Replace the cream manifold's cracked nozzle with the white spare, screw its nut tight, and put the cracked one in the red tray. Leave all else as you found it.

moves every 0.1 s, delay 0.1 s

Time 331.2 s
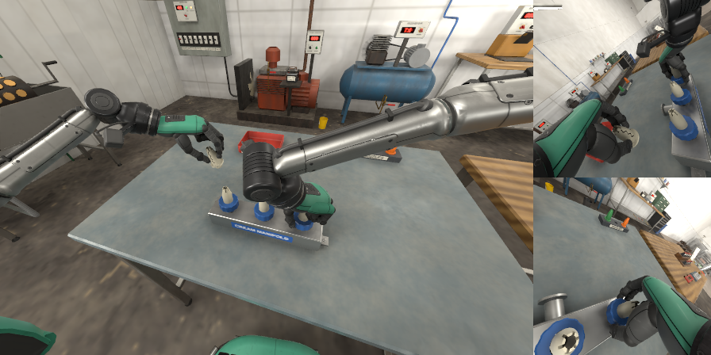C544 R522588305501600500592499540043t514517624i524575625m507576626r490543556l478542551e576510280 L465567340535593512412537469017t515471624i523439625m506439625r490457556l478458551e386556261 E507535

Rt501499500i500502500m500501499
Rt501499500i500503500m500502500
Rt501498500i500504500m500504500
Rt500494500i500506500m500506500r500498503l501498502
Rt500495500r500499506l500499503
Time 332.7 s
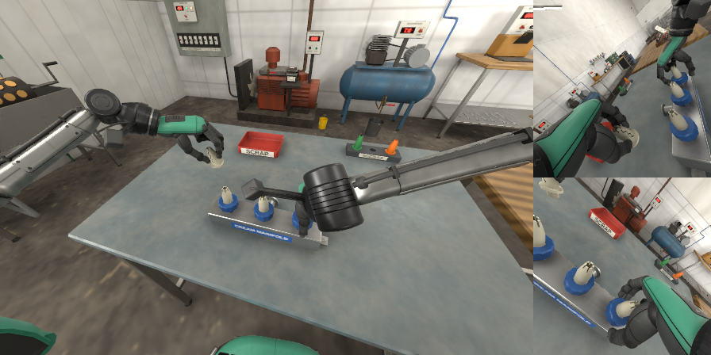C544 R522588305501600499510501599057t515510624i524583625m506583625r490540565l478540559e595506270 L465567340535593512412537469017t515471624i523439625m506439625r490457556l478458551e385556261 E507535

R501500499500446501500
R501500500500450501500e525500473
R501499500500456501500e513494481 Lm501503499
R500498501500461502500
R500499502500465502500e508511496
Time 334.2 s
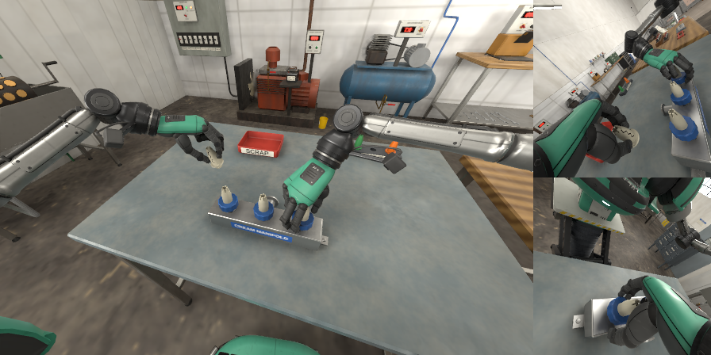C544 R522588305500600499429499429057t515510624i524583625m506583625r490540566l478540559e602532271 L465567340534593512412537469017t515471624i524439625m507439625r490457556l478458551e385556261 E507535

R500500500500448499500e458493524
R500500500501456499500t500504500i499496500m500496500
R500500501501472498500t500510500i499490500m500491500
R501501501501488498500t500512500i500488500m500488500
R501500500501497499500t500504500i500496500m500496500
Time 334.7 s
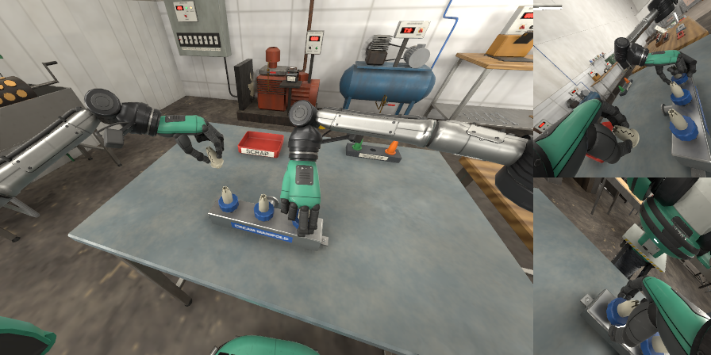C544 R522588305500600499493499400047t515516624i524578626m506578625r490540566l478540559e586531281 L465567340535593512412537469017t515471624i524439625m507439625r490457556l478458551e386556261 E507535

R501500501501505499500t501512498i499494499m500495498r500500499l500500499
R501501501500521499500t503530491i498486497m499487495r500500497l500500498e513497494
R501500501500538499500t505543483i498479494m499480492l501500497
R502500500501550500500t505541484i498478494r500500497e538498479
R502500500501556500500t505543483i497474493m500475492r500500497l501501498
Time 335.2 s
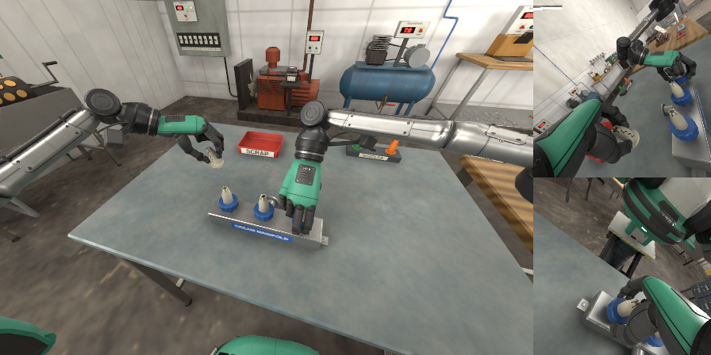C544 R522588305501600499461500408041t515520624i524577625m505577625r490540563l479540557e590531279 L465567340535593512412537469017t515471624i524439625m507439625r490457556l478458551e386556261 E507535

R501499500501558500500l501501498e543495469
R501500500500559500500r500500497l500500498
R501500500500559500500t505543482l500500498e537488464
R501500500500557500500r500501497l500500498
R501500500501551500500e520477472
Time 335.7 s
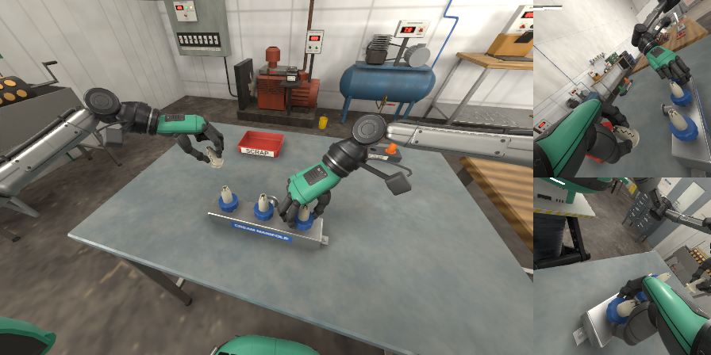C544 R522588304501600499401501483041t515520624i525576625m506576625r490540559l479540554e609528264 L465567340535593512412537469017t515471624i524439625m507439625r490457556l478458551e385556261 E507535

R501500500501546500500r500501498l500501498
R501500500501542500500e504471485
R501500500500540500500
R501500500500538500500t504542483m500477492r500501499l500501499e494476497
R501500500500539499500 Lt502490498i499506499
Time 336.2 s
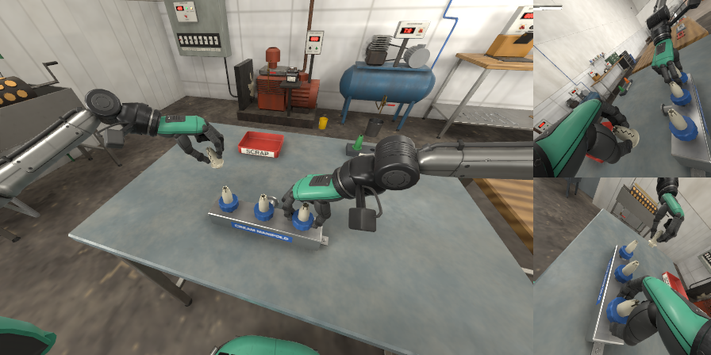C544 R522588304500600499417501556041t516520624i525576625m506576625r490541557l478541552e615517255 L465567340535593512412537469017t515471624i524439625m507439625r490457556l478458551e386556261 E507535

R501500500500541499500
R500500500500544500500t503541484i496476494r499501499
R500501500500548500500e474495526
R500501500500553499500
R501500501500552499500e458491534
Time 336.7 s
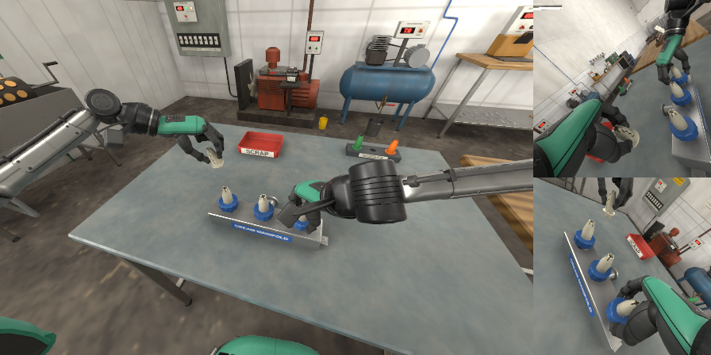C544 R521588304500600500478500598041t516520624i524576625m507576625r490543556l478542551e609512261 L465567340534593512412537469017t516471624i524439625m507439625r490457556l478458551e385556261 E507535

R501500501500546499500
R501500501500539499500t504541484m499478493
R502500500499535499500t507541484i497478494m498479493e469499519
R503500500499530500500t511540486i497480495
R503500500499526499500t514539486i497481495m497479493
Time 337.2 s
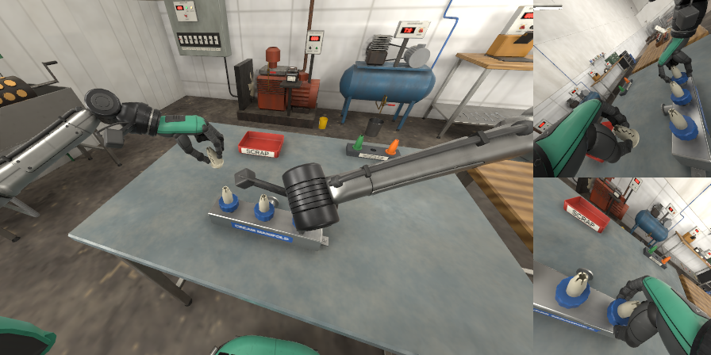C544 R521588305500600500547500588041t507519624i525574625m508576625r490543556l478542551e591510274 L465567340535593512412537469017t516471624i524439625m507439625r490457556l478458551e386556261 E507535

R503500499499517499500t516538487m498480493
Rt517537488i496483496m499482494
R502500500499503500500t517536489m499483495
Rt517535489m499484495
Rt515534489i496484496
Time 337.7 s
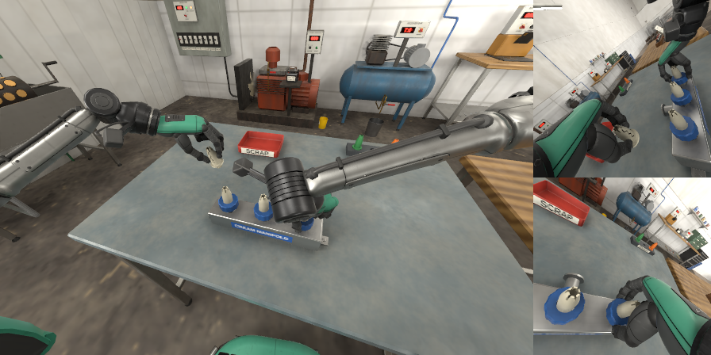C544 R521588305501600500562499578041t510518624i526574625m506575625r490543556l478542551e585511277 L465567340535593512412537469017t516471624i524439625m507439625r490457556l478458551e386556261 E507535

R502500499500504500500t515534490
R502500499500510500500t514535489i496483496
R502500500499516500500t513538487i495482495m499483494
R501500500499519500500
R501500499499517500500
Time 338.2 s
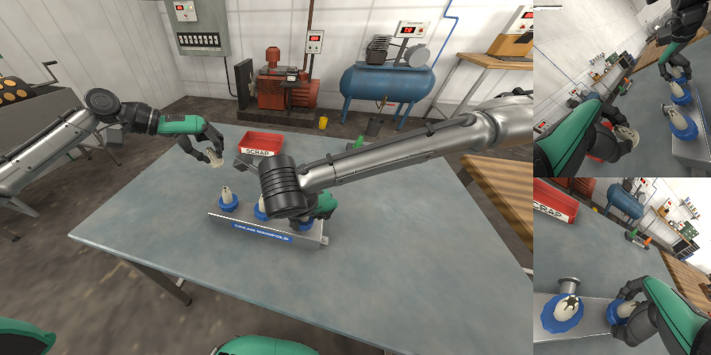C544 R521588305501600500572499570041t512518624i525574625m506575625r490543556l478542551e583511278 L465567340535593512412537469017t516471624i524439625m507439625r490457556l478458551e386556261 E507535

R502500499t515539486i496481495m499481494
Rt517541485i497480495
R501500500500503500500t517542484i497479494m499480493
R501500500
Rt516541485m500483494
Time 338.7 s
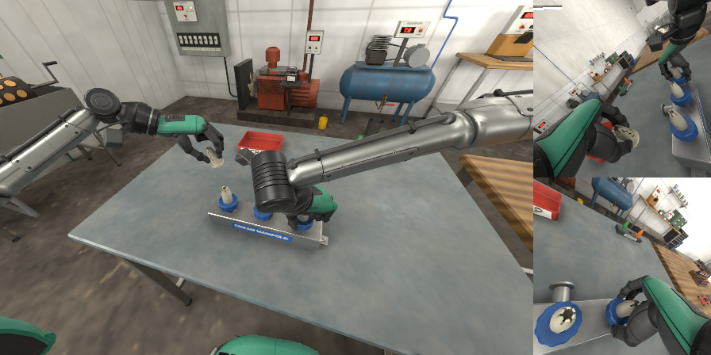C544 R521588304501600500579499561041t512518624i524574625m505574625r490543556l478542551e581513280 L465567340535593512412537469017t516471624i524439625m507439625r490457556l478458551e385556261 E507535

Rt514535489i497482496m501486495
Rt506516498i499492499m500494499
R500500501500503501500t499500500i500501500m500501500
Rt500499500i500501500
R499501501499501500500t501499500i500502500m500502500
Rt502499500i500502500m500502500
R500500500t502497500i500505500m500505500r500500501
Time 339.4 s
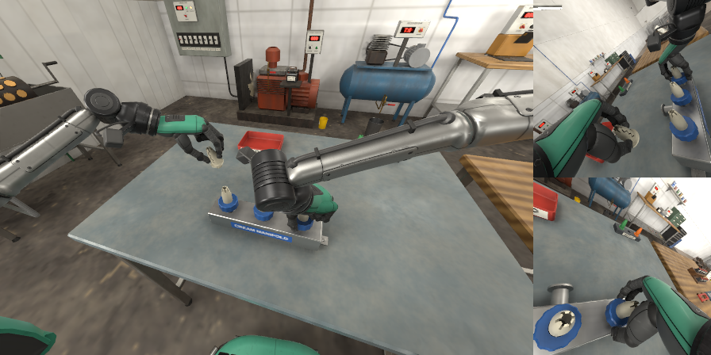C544 R521588305500600500580500560046t511515624i524576625m505575625r490543556l478542551e580513280 L465567340535593512412537469017t516471624i524439625m507439625r490457556l478458551e385556261 E507535

Rt503491499i500510500m500511500r500497503l500500503
R500499500500499500500t503490500i500510500m501511500r500498506l501498505
R500492500500496500500t502494500i500506500m501506500r500499504l501498506e503491496
R500483499500493500500t501499500r500500503l500499503
R501472499500489500500r500500502l500500502
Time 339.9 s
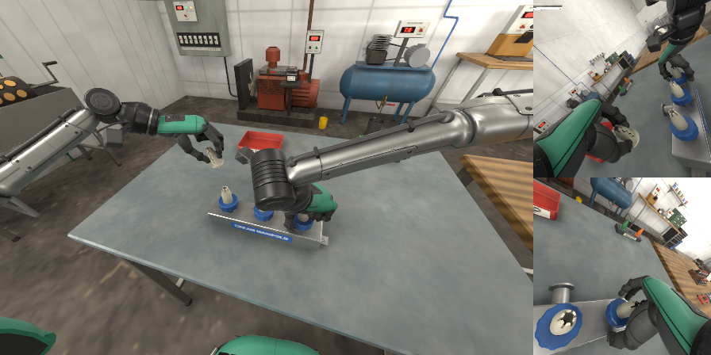C544 R521587305501600500579500561066t515506624i524587625m506587625r490540561l479540555e581512279 L465567340535593512412537469017t516471624i524439625m507439625r490457556l478458551e385556261 E507535

R502465500501485500500l500500502
R506465502501483500500r500500502 L503500506500497500500
R511469504502483499500r500500502 L507502514500493501500
R519476508504483498500r500500502 L512504525500489501500
R527483511505482498500r500500502l501499501e537497473 L516505534500486500500
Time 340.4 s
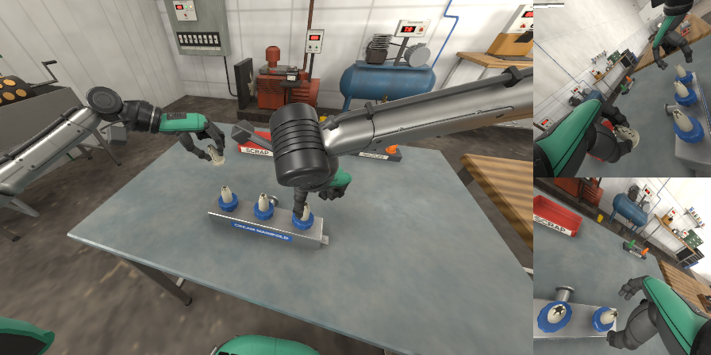C544 R524571305501600501561498579065t515507624i524587625m506587625r490540564l478540558e590504272 L466567343534593514413536465017t516471624i524439625m507439625r490457556l478458551e387556263 E507535

R532488512505482498500r500500502e541501468 L520506540500482500500
R533488512506482498500e540505465 L522506543500480500500
R533489512506482497500 L522508544501480501500
R533488513507481497500 L522506546501480501500
R533489513506481497500 L522508546501479501500
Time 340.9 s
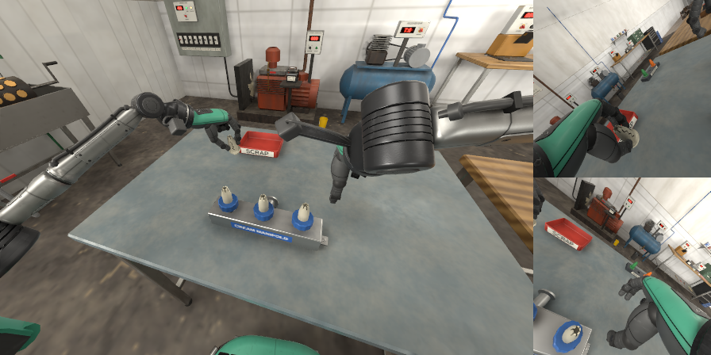C544 R539564312503599511534488593065t515507624i524587625m506587625r490540566l479539559e609506256 L475571363528593522427536442017t516471624i524439625m507439625r490457556l478458551e397560274 E507535

R533489512506482497500 L522510546501479500500
R533488512507482497500 L522512546501479500500
R533488512507482498500 L522514546501479501500
R531489512506483498500 L521514543501481501500
R528491511505485498500 L519513539501483501500
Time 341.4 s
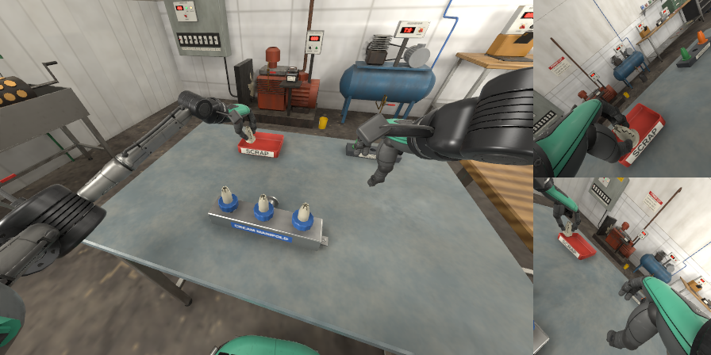C544 R555559319503597523501477597065t515507624i524587625m506587625r490540566l479539559e625518235 L485576386519594529451535420017t516471624i524439625m507439625r490457556l478458551e416562288 E507535

R521493508504488498500 L514510531501486501500
R515494506503492499500 L510507522502489500500
R508496503502496499500 L505504512502494500500
hold
hold
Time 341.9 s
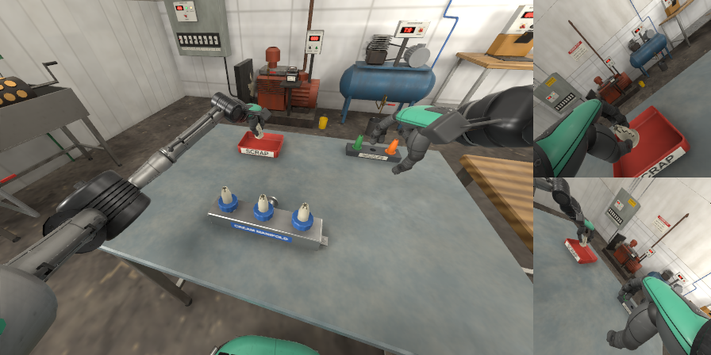C544 R565555323501596529483471594065t515507624i524587625m506587625r490540566l479539559e628525225 L492581400512594533469535412017t516471624i524439625m507439625r490457556l478458551e431561294 E507535

hold
hold
hold
L502505504497500504500
L504510508495500506500t500490498
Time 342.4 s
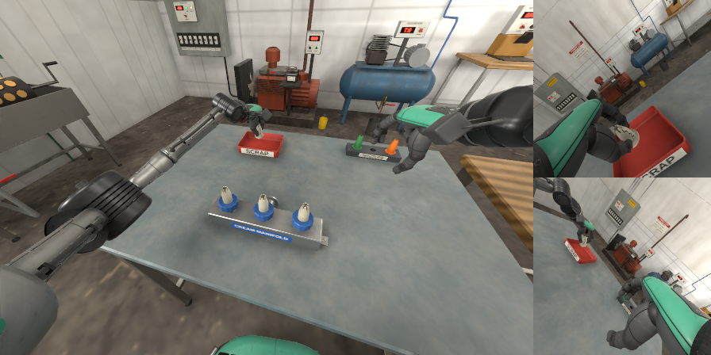C544 R565555323501596529483471594065t515507624i524587625m506587625r490540566l479539559e629525225 L492581401511593534469536412017t516471624i524439625m507439625r490457556l478458551e432561294 E507535

L504518507495500505500
R501500500 L502525503498500503500
L500525500
L500519499
L500515499
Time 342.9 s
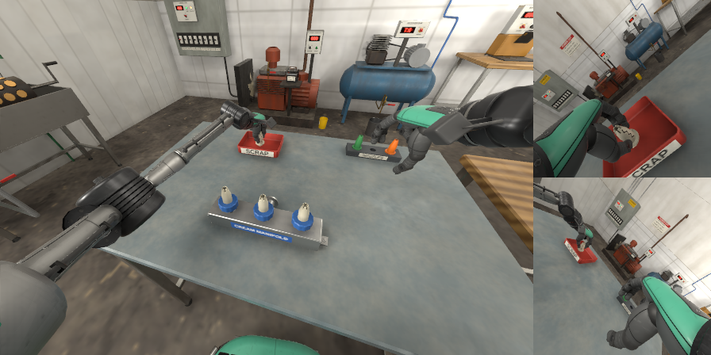C544 R565555323501596529483471594065t515507624i524587625m506587625r490540566l479539559e629525224 L493591403505596529467529410017t515471625i524439625m507439625r490457556l478458551e438560295 E507535

L500514500t501493498i499505498m500502499
L500508500t500497500i500502500m500501500
L500505500t500501500i500499500m500499500
Lt500502500i500499500m500499500
Lt500502500i500498500m500498500
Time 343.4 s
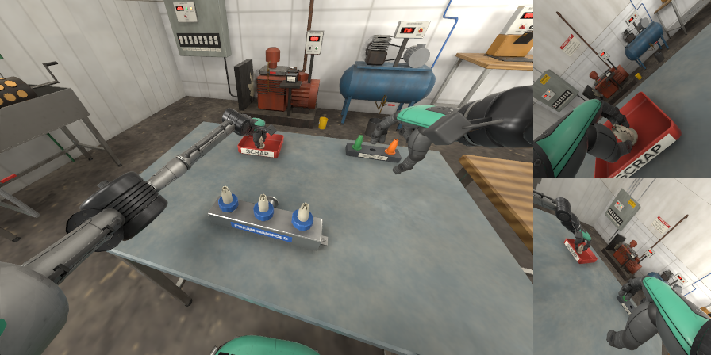C544 R565555323501596529483471594065t515507624i524587625m506587625r490540566l479539559e629525225 L493596403505596529467529410020t514472625i524438626m507437625r490457556l478458551e438562295 E507535

Lt501502500i500497500m500498500
Lt501505500i500493500m500494500r500501501l500501501
Lt500509500i500488500m500489500r500501502l500501504
Lt500509500i500488500m499488500r500502506l500501503
Lr500501504l501501506
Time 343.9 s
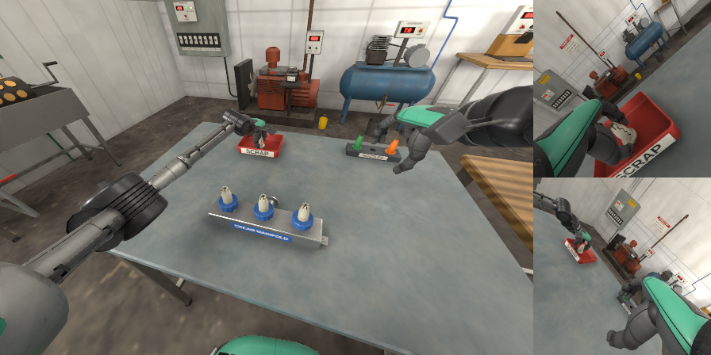C544 R565555323501596529483471594065t515507624i524587625m506587625r490540566l479539559e629525225 L493596403505596529467529410036t515479625i524428626m507429625r490458557l478460553e439562295 E507535

Lr500501507l501501504
Lr500501505l501501504
L500499499t500502499r500501503
L500493499r500500502
L500485500l500500501
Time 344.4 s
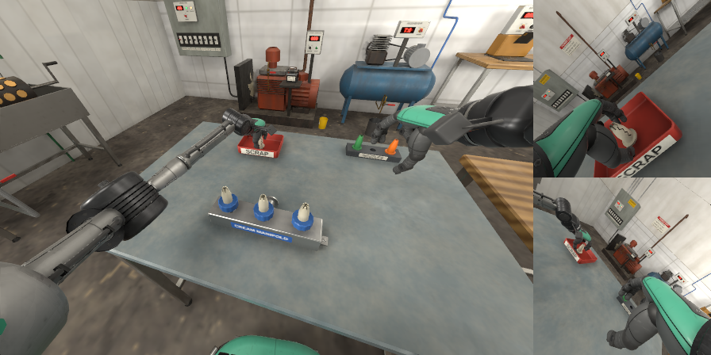C544 R565555323501596529483471594065t515507624i524587625m506587625r490540566l479539559e629525224 L493596403505596529467529410045t515483624i524423626m506423625r490460565l479461559e439562295 E507535

L499475500
L499470499
L499469495t500499501
L498471490e488491501
L495470481
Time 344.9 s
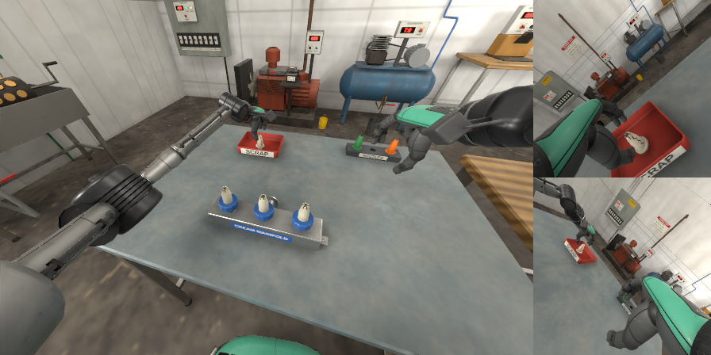C544 R565555323501596529483471594065t515507624i524587625m506587625r490540566l479539559e629525224 L493583402505596529467529410046t515484624i524423626m506423625r490460566l478461560e437559296 E507535

L493470473499500500500
L492474470
L493476472
L494482478
L496487485
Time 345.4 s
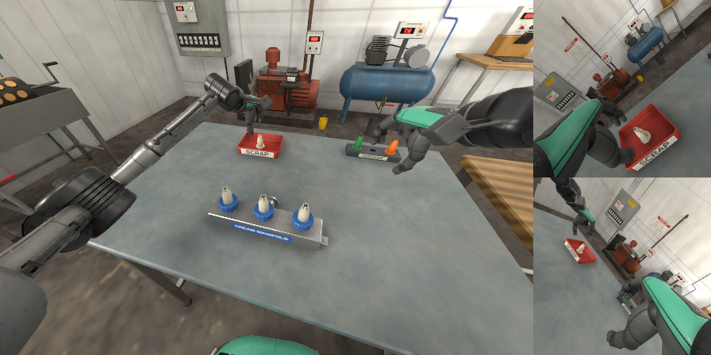C544 R565556323501596529483471594065t515507624i524587625m506587625r490540566l479539559e629525225 L489570389505596529467529410046t515483625i524423626m506423625r490460566l478461560e426558293 E507535

L498494492
hold
hold
hold
hold
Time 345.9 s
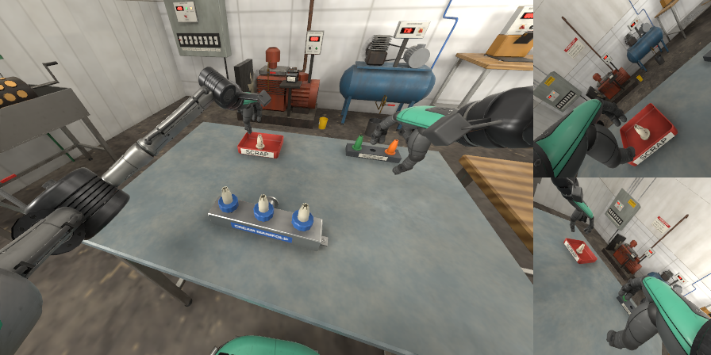C544 R565556323501596529483471594065t515507624i524587625m506587625r490540566l479539559e629525224 L489567386505596528467528410046t515483625i524423626m506423625r490460566l478461560e423558292 E507535

hold
hold
hold
hold
hold
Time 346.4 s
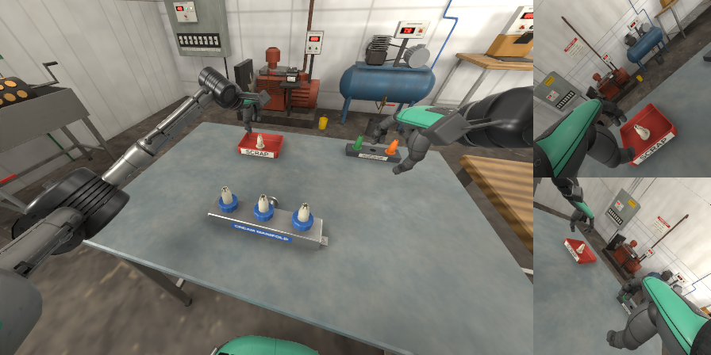C544 R565556323501596529483471594065t515507624i524587625m506587625r490540566l479539559e629525225 L489567386505596528467528410046t515483625i524423626m506423625r490460566l478461560e423558293 E507535

done
